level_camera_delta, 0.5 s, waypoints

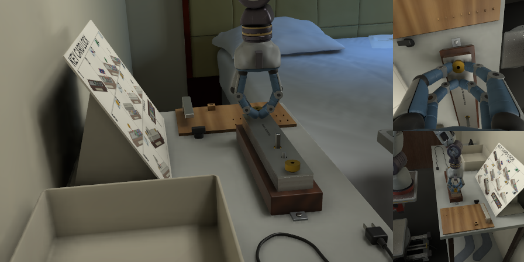R 112 324 952, 0 100 1, 100 0 -4, 18, tips 18 -17 147, 18 17 146, -18 6 143, -18 -6 143. Camera 1205, -2 36 93, 100 5 0

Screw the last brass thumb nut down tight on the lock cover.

R503499500500485500502t499499500i500501500m500501500r500499500
